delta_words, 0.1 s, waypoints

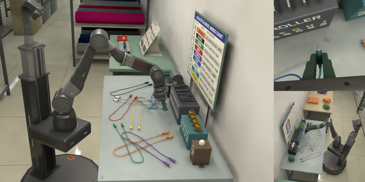R 206 834 1519, 30 95 -3, -10 0 -100, 12. Base. Camera 921, 2 43 90, 100 -5 0

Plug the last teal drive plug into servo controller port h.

R right 20 down 20 away 4 ccw 7 close 11 B500500500
